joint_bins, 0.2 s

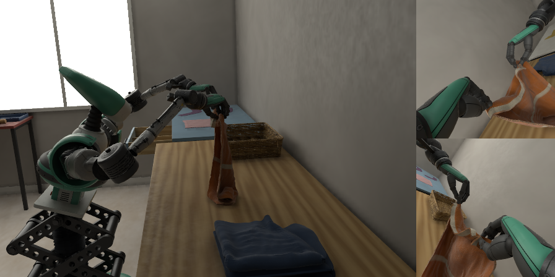R joints 124 55 -72 98 103 -48 0, 621 -104 1110, 37 40 -84, 57 61 55, 1, tips 21 46 121, 22 65 126, 4 59 125, -12 54 122, -27 56 109. L joints 149 55 -100 102 101 -37 15, 619 93 1119, 44 -35 -83, -64 53 -56, 0, tips 12 -49 123, 22 -48 125, 3 -53 127, -13 -47 122, -28 -49 109. Torso joints 102. Base. Camera 475 -1582 1393, 7 97 -24, 100 -8 -4

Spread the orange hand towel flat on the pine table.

127 128 129 127 130 130 125 0 128 128 128 128 128 128 128 128 128 128 128 128 128 128 128 128 128 128 128 126 129 131 0 128 128 128 128 128 128 128 128 128 128 128 128 128 128 128 128 128 128 128
